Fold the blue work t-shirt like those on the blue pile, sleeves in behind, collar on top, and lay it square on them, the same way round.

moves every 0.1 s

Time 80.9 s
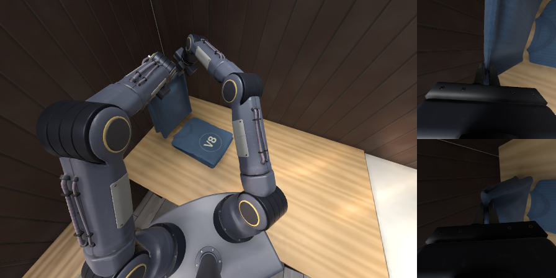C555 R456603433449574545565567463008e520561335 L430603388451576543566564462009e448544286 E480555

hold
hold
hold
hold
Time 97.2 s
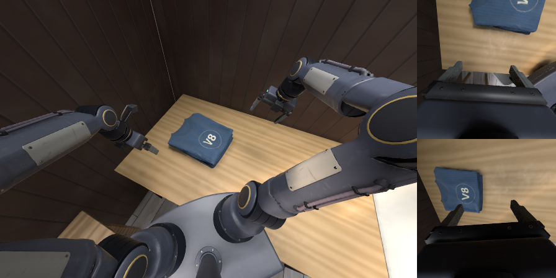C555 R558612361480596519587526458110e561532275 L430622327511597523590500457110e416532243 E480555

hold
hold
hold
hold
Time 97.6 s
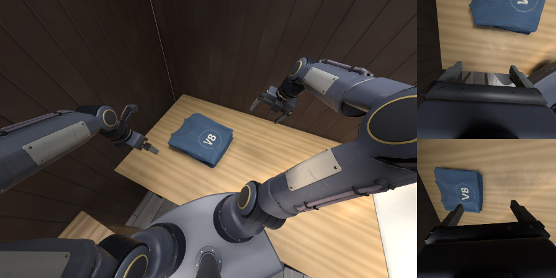C555 R558612361480596519587526458110e561532275 L430622327511597523590500457110e416532243 E480555

done
